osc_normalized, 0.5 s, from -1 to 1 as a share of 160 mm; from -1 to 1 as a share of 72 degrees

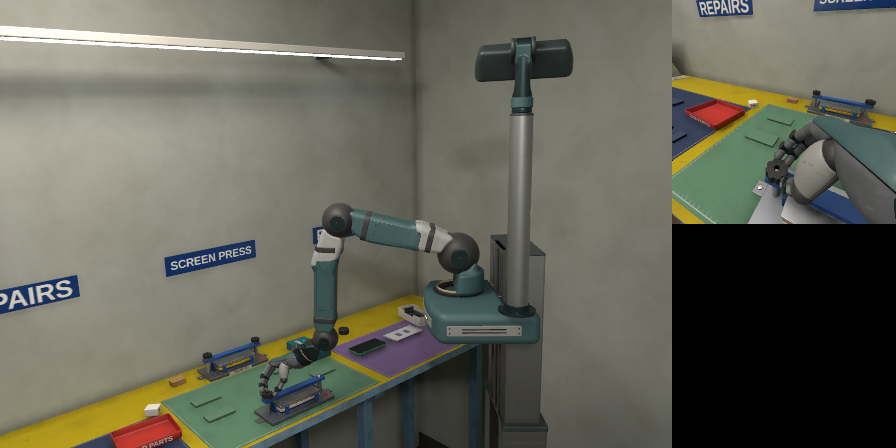R 617 11 84, 40 46 -80, 75 -66 0, 15, tips -1 35 119, 23 65 125, 4 65 125. Base. Camera 255 1477 871, 9 -98 -19, -100 -9 -4

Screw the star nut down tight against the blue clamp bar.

[0.000, 0.000, 0.000, 0.000, 0.000, 0.000, -0.02, 0.027, -0.103, 0.011, 0.002, 0.079, 0.006, 0.000, 0.060, 0.000, 0.000, 0.000, 0.001]
